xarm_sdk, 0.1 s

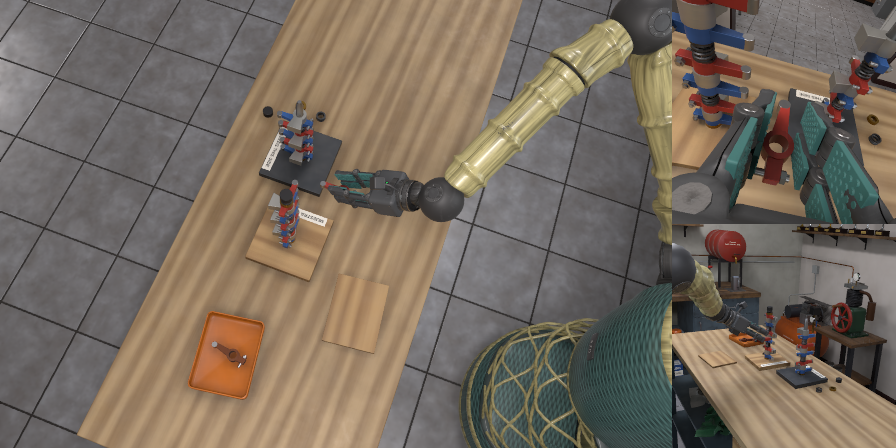R 823 -105 177, 86 -4 -50, -5 -100 0, 26. Camera 689 436 1364, 9 -36 -93, -94 -35 4
arm.set_servo_cartesian([823.3, -104.7, 177.3, -179.6, -59.7, -3.0])
arm.set_gripper_position(196)

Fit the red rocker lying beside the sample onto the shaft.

arm.set_servo_cartesian([853.7, -128.5, 215.0, -180.2, -60.1, -1.9])
arm.set_gripper_position(1)
